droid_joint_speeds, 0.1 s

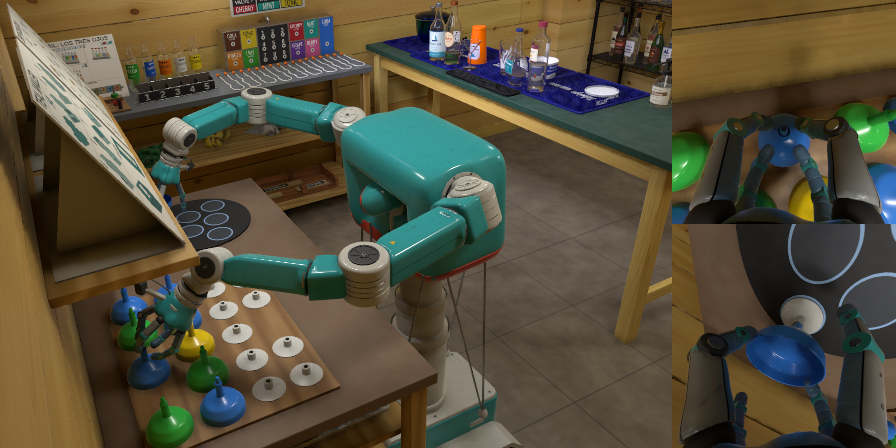R joints 77 76 -65 90 75 -73 -42, 600 -436 96, 44 -12 -89, 26 97 -1, 75, tips 0 -46 123, 75 0 122, 0 43 123, -75 0 122. L joints 85 35 -67 60 -122 54 -5, 749 157 82, 69 -12 -71, 37 -79 50, 36, tips 0 24 123, 25 0 123, 0 -25 123, -24 0 123. Torso joints 318. Base. Camera 803 1174 871, -37 -79 -49, -89 45 -5

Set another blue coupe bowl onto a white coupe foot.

[0.00, 0.00, 0.00, -0.01, 0.00, 0.00, -0.01, 0.52, 0.000, 0.000, 0.000, 0.000, 0.000, 0.000, 0.000, 0.000, 0.000, 0.000, 0.000, 0.000, -0.05, -0.12, -0.03, -0.20, -0.01, -0.13, -0.06, 0.80, 0.000, -0.013, -0.004, 0.000, 0.000, 0.000, 0.000, 0.000, 0.000, 0.000, 0.000, 0.000, 0.000, 0.000, 0.000, 0.00]
